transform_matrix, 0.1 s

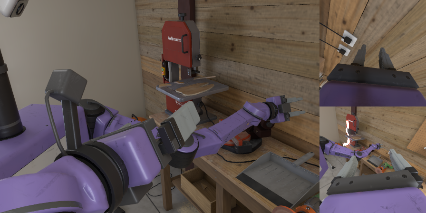R 405 -64 558, 13 99 -7, 91 -9 41, 94. L 710 675 309, 81 58 -5, -23 39 89, 39. Camera 518 -371 714, -31 88 -37, 95 30 -7
right matrix: -0.395 0.910 0.129 0.405 0.116 -0.090 0.989 -0.064 0.912 0.405 -0.070 0.558; gripper: 0.094
left matrix: -0.536 -0.226 0.813 0.710 0.714 0.393 0.580 0.675 -0.451 0.891 -0.050 0.309; gripper: 0.039

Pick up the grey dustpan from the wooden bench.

right matrix: -0.395 0.910 0.129 0.405 0.116 -0.090 0.989 -0.064 0.911 0.405 -0.070 0.558
left matrix: -0.353 0.397 0.847 0.708 0.908 -0.072 0.412 0.661 0.225 0.915 -0.335 0.238
